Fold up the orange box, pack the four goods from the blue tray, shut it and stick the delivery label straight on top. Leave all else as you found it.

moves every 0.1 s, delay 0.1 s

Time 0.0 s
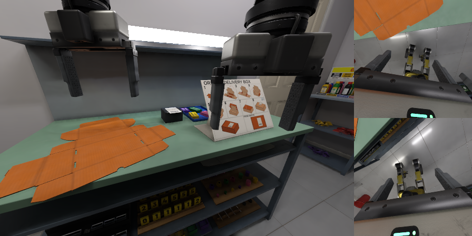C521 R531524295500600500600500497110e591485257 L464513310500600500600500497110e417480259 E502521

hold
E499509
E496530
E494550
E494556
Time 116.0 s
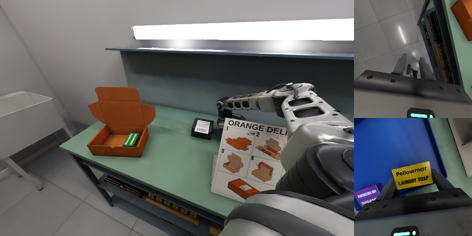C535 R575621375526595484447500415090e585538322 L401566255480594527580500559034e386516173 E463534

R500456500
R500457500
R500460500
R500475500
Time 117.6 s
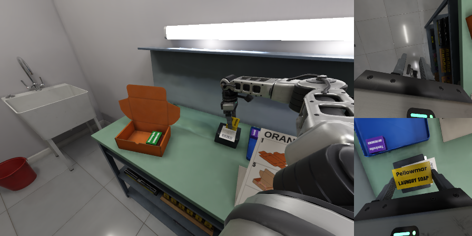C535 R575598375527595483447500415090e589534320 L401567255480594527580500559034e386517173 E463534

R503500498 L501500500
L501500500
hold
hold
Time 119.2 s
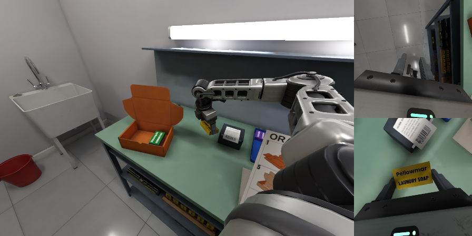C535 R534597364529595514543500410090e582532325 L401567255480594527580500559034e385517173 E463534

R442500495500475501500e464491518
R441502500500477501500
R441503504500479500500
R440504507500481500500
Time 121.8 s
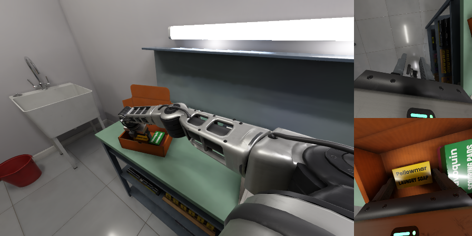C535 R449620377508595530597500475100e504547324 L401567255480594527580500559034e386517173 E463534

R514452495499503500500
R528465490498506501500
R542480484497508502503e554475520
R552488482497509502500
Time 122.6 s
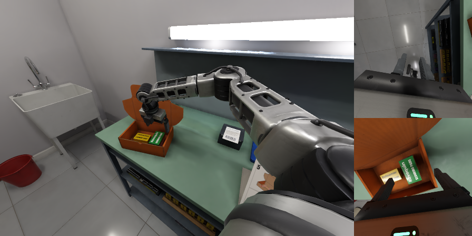C535 R482598366509597523589503455106e548530335 L401567255480594527580500559034e386517173 E463534

R559494487495513501500
R559495489496513501500
R560495491496513501500
R560496493496514501500
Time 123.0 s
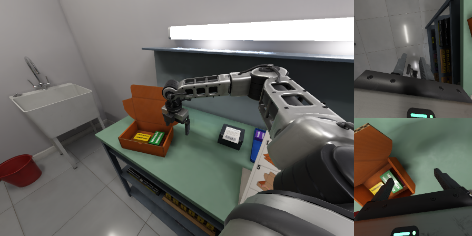C535 R507595360510598515579502438106e573530329 L401567255480594527580500559034e386517173 E463534

R560496496496515500500
R559497500496515499500
R559499503497515499500
R559500507497516499500
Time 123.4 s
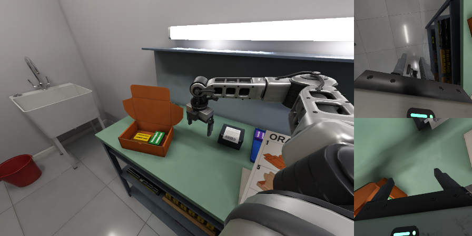C535 R533594359512599507563498422106e591534318 L401567255480594527580500559034e386517173 E463534

R558501510497517499500
R557503514498517499500
R556504518499518498500
R555506520499519497500
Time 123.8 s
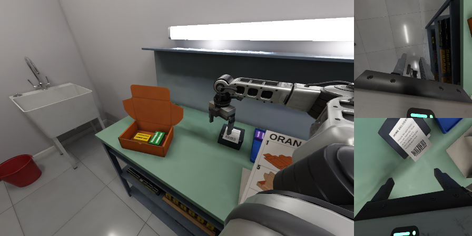C535 R559595364514599500541495409106e600537310 L401567255480594527580500559034e386517173 E463534

R555507520500519497500
R555508520501520497500
R556509519502522496500
R556511517503523496500
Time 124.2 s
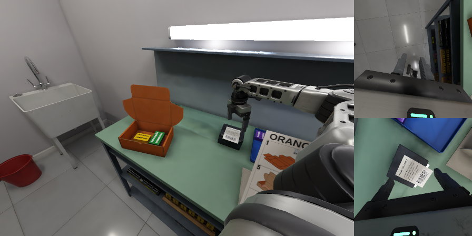C534 R584598373517598495511493401106e601537309 L401567255480594527580500559034e386517173 E463534

R555513515504524496500
R555515512506526496500
R554517510507528496500
R552519506507529496500
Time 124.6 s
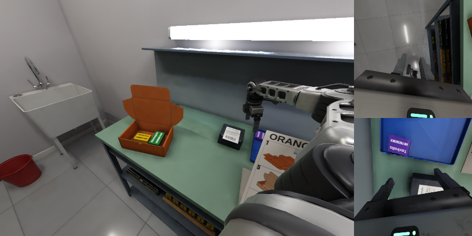C535 R608604378520598494472500404106e599538311 L401567255480594527580500559034e386517173 E463534

R548520503508528496500
R532514501506518498500
R512505501503507499500
hold
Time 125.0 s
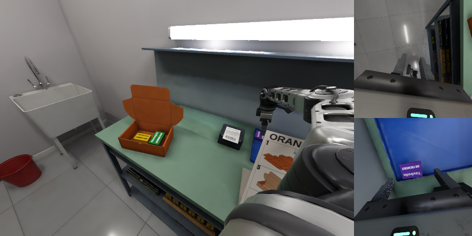C535 R626611379522597496443509419106e596539314 L401567255480594527580500559034e385517173 E463534

hold
R501513499502499500504
R502525498503499501500
R502528499502499501500
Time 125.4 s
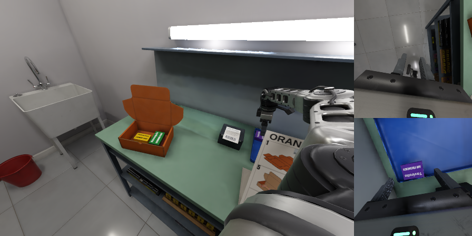C534 R626614379523597498443511419110e596540313 L401567255480594527580500559034e386517173 E463534

R500526500
R499522500
R499518500
R498511496498500501500
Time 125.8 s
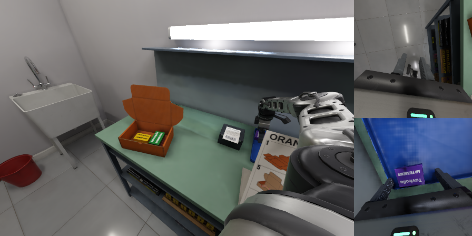C535 R626624379522598499443512419110e594543316 L401567255480594527580500559034e386517173 E463534

R496505492496501503500
R495502491495501503500
R495502491495501503500
R497501494
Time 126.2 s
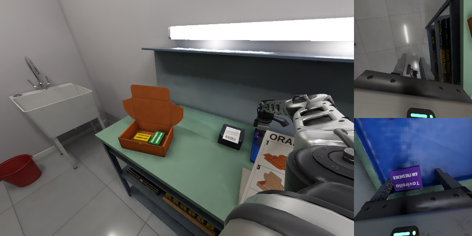C534 R624628376518598493442505419110e592545317 L401567255480594527580500559034e386517173 E463534

hold
hold
R500500500500500500497
hold
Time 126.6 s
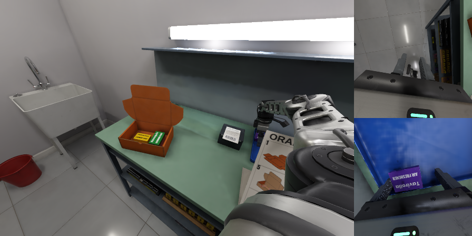C535 R624628375517598492442503419110e592545317 L401567255480594527580500559034e386517173 E463534

hold
R500500500500500500497
hold
R500500500500500500497
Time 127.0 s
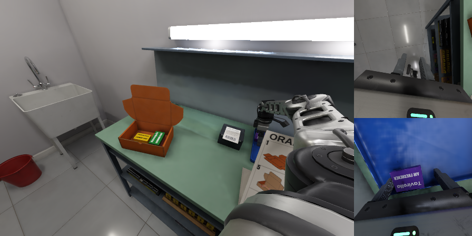C535 R624628375517598492442503419104e592545317 L401567255480594527580500559034e386517173 E463534

hold
R500500500500500500497
hold
R500500500500500500497
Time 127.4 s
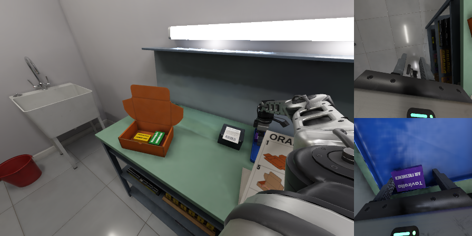C535 R624628375517598492442503419098e592545317 L401567255480594527580500559034e386517173 E463534

hold
R500500500500500500497
hold
R500500500500500500497
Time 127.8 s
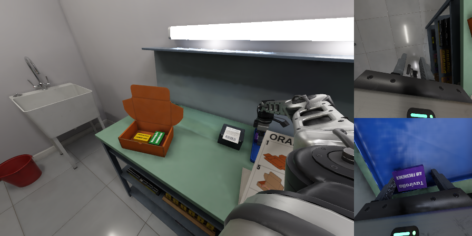C535 R624628375517598492442503419092e592545317 L401567255480594527580500559034e386517173 E463534

hold
R500500500500500500497
hold
R500500500500500500497
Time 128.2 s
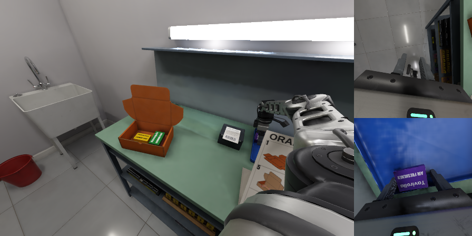C535 R624628375517598492442503419086e592545317 L401567255480594527580500559034e386517173 E463534

hold
R500500500500500500497
hold
R500500500500500500497
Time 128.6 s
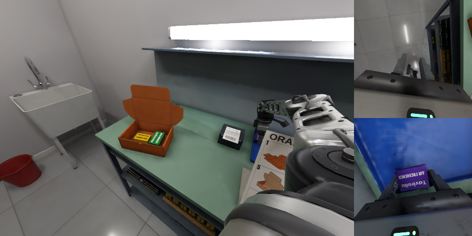C535 R624628375517598492442504419080e592545317 L401567255480594527580500559034e386517173 E463534

hold
R500500500500500500497
hold
R500500500500500500497
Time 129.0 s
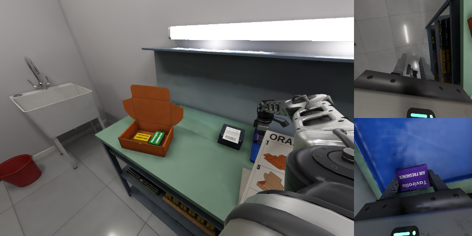C535 R624628375517598492442504419074e592545317 L401567255480594527580500559034e386517173 E463534

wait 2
R500498500
R500486499
R500472499
R500466500
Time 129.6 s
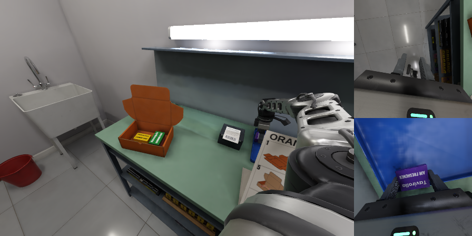C535 R624624374517598492442503419074e593543316 L401567255480594527580500559034e386517173 E463534

R500468500
R500481500
R500494500
hold
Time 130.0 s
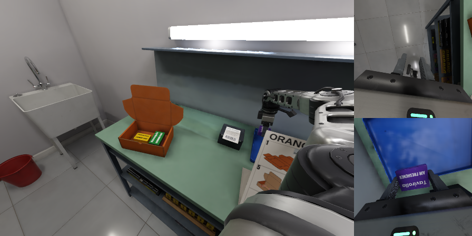C535 R624613375517598492442504419074e598539311 L401567255480594527580500559034e386517173 E463534

hold
hold
R484488498500489500500
R468475495500478500500
R458470493501474500500
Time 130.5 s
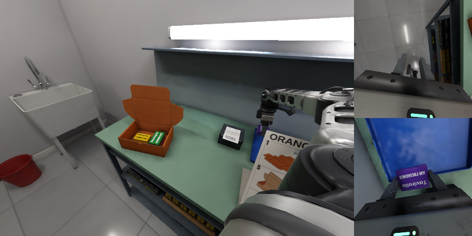C535 R619609374518598494452503413074e600538309 L401567255480594527580500559034e385517173 E463534

R452474492501473499500
R446479492500473499500
R443483491500475500500
R441487490500477500500e499502501
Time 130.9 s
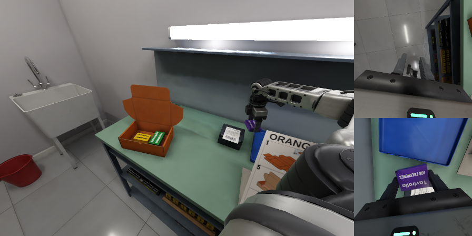C535 R598598371520598503490505401074e607537300 L401567255480594527580500559034e386517173 E463534

R440491490499479500500e495502507
R439494491499480500500e491500513
R439497490499481500500
R439498490499482500500
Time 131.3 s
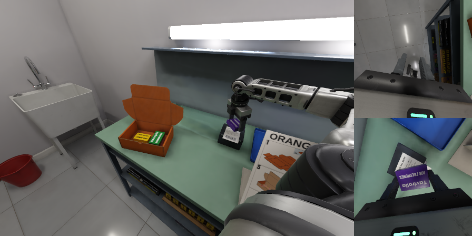C535 R568594366519598510525505403074e604537305 L401566255480594527580500559034e386517173 E463534

R440499491499483500500
R440501493499483500500
R439502495500483500500e471497529 Le500500501
R439502497500484500500
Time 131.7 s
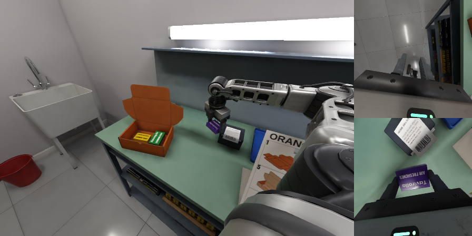C535 R541595362516598514550504413074e593537316 L401567255480594527580500559034e385517173 E463534

R440502499499484500500
R440504501499484500500
R439504503500484500500
R439504505500485500500
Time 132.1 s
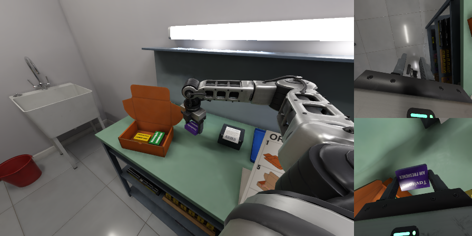C535 R514596363513598517569503428074e575536329 L401567255480594527580500559034e385517173 E463534

R440505507499485500500
R441506509499485500500e449500514
R441506511500485501500e447499510
R440506513500485501500
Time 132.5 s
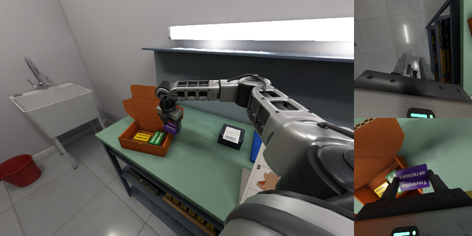C535 R491598366510598518582502443074e557537334 L401567255480594527580500559034e386517173 E463534

R441507515500485500500
R443508516500486500500
R444508517500487501500
R452512516500488501500
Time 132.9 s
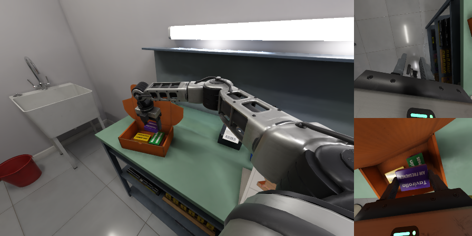C535 R462602373506598518594501465074e524540333 L401567255480594527580500559034e386517173 E463534

R463519513500491500500
R474526510500494500500
R486534506501496501500
R496537504
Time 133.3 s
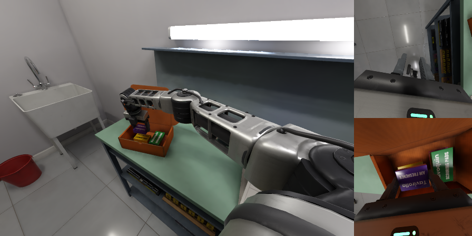C535 R450611377504598518597501474074e508545326 L401567255480594527580500559034e386517173 E463534

R502529503
R501517501500500500512
R501507500
R500502500
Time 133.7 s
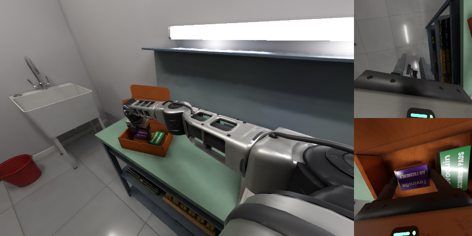C534 R450622377503598519597502475086e502552321 L401567255480594527580500559034e386517173 E463534

hold
hold
hold
R500479500
R501460500500500500495
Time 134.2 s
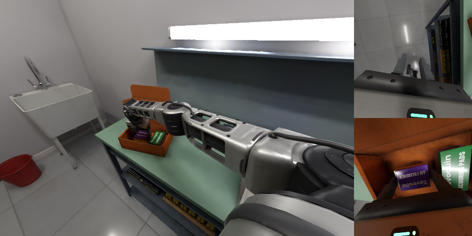C535 R450621377503598519597501475086e503550322 L401567255480594527580500559034e386517173 E463534

R507459495501498500500
R512469489501494500500
R517474486501492500494
R522474480501490500500
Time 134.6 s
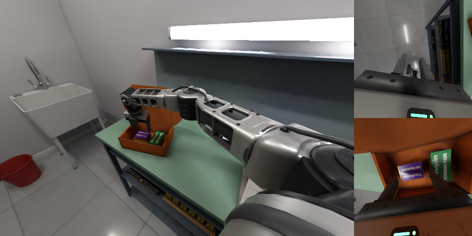C535 R453605374502598521598502481075e518541331 L401567255480594527580500559034e386517173 E463534

R526474475502487500493
R529475473502485500500
R531477472502485500493
R531477472502485500500
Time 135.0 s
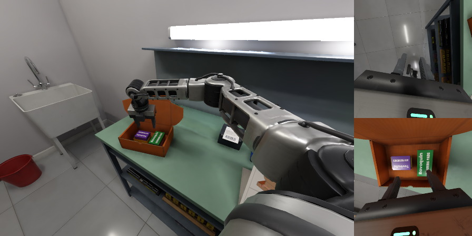C535 R465593364497597524600503501061e540534336 L401567255480594527580500559034e385517173 E463534

R531477472502485500493
R530477472502485500500
R530478471502484500493
R530478471502484499500
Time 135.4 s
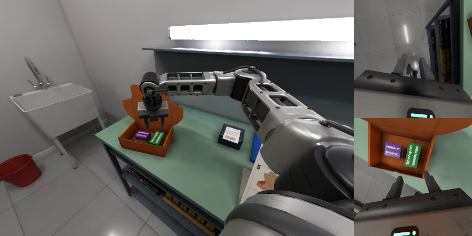C535 R479583351490596527597503524047e558531334 L401567255480594527580500559034e386517173 E463534

R530477471503485499493
R530477471503485500500
R531478471502484500493
R531477472502484500500
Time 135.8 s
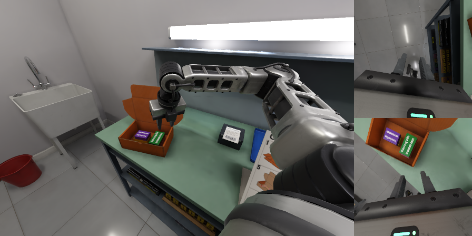C535 R492573338484595528589502545033e575529328 L401567255480594527580500559034e386517173 E463534

R527479474502486500500
R516488485501492499500
R504497496500497499500
hold
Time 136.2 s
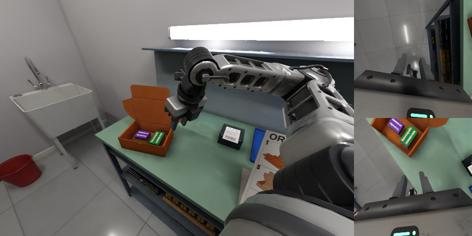C534 R501566330479594528581500559033e583529324 L401567255480594527580500559034e385517173 E463534

hold
B500500501
B500500509
R500500500 B500500523
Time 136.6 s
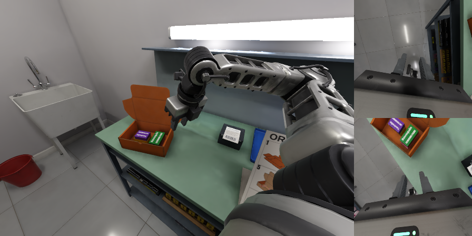C535 R501566330480594528580500559033e582529325 L401567255480594527580500559034e386517172 E463534

B500500538
R499500499 L499500499 B499500551
B499500561
R499500500 L500500499 B499500567
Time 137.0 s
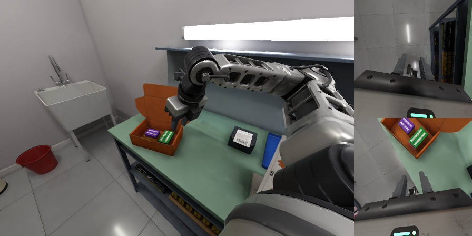C535 R501567330480594528580500560033e580529326 L401567255480594527580500559034e387517170 E463534

L500500499 B500500570
B500500569
B500500566
B499500558
